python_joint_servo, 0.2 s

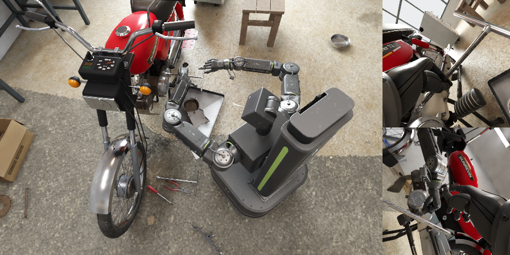R joints 72 53 -74 99 -30 12 86, 610 -93 414, 64 52 -57, 9 68 72, 0, tips 42 74 77, 23 108 94, 4 44 94, -9 32 76, -18 30 60. L joints 98 20 -107 73 61 -29 29, 704 13 343, 42 0 -91, -68 67 -31, 0, tips 8 -38 103, 16 -37 104, 5 -38 52, -9 -36 46, -19 -36 43. Torso joints 37. Base. Camera -214 489 1551, 42 -22 -88, -57 -81 -7
right.servo_j([1.260, 0.929, -1.294, 1.730, -0.516, 0.212, 1.509])
right.gripper.move(0.000)
right.move_thumb(0.042, 0.074, 0.077)
right.move_index(0.023, 0.108, 0.094)
right.move_middle(0.004, 0.044, 0.094)
right.move_ring(-0.009, 0.032, 0.076)
right.move_little(-0.018, 0.030, 0.060)
left.servo_j([1.706, 0.355, -1.860, 1.275, 1.058, -0.514, 0.514])
left.gripper.move(0.000)
left.move_thumb(0.008, -0.038, 0.103)
left.move_index(0.016, -0.037, 0.104)
left.move_middle(0.005, -0.038, 0.052)
left.move_ring(-0.009, -0.036, 0.046)
left.move_little(-0.019, -0.036, 0.043)
torso.move(0.037)
base.move(0.000, 0.000, 0.000)

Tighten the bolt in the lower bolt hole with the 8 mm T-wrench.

right.gripper.move(0.023)
right.move_thumb(0.047, 0.088, 0.061)
right.move_index(0.023, 0.119, 0.083)
right.move_middle(0.003, 0.127, 0.087)
right.move_ring(-0.015, 0.120, 0.083)
right.move_little(-0.035, 0.101, 0.074)
left.servo_j([1.708, 0.355, -1.860, 1.276, 1.063, -0.515, 0.509])
left.move_thumb(0.015, -0.046, 0.101)
left.move_index(0.016, -0.033, 0.102)
